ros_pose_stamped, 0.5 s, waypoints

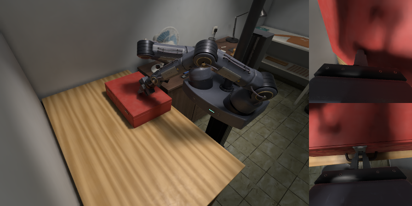R 236 -389 61, 59 -1 -81, -1 -100 0, 11. L 403 -353 118, 18 -62 -76, 0 78 -63, 0. Base. Camera 871 412 802, -46 -59 -66, -80 60 2
right_pose: {position: {x: 0.2363, y: -0.3894, z: 0.0606}, orientation: {x: 0.951, y: -0.006, z: 0.309, w: 0.002}}
right_gripper: {position: 0.0111}
left_pose: {position: {x: 0.4028, y: -0.3530, z: 0.1183}, orientation: {x: -0.031, y: 0.938, z: -0.333, w: 0.087}}
left_gripper: {position: 0.0000}
base: {forward: 0.0000, left: 0.0000, turn_left: 0.000}

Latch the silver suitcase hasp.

right_pose: {position: {x: 0.2424, y: -0.3897, z: 0.0589}, orientation: {x: 0.951, y: -0.006, z: 0.308, w: 0.000}}
left_pose: {position: {x: 0.4018, y: -0.3528, z: 0.1043}, orientation: {x: -0.031, y: 0.942, z: -0.323, w: 0.085}}
base: {forward: -0.0002, left: 0.0000, turn_left: 0.000}
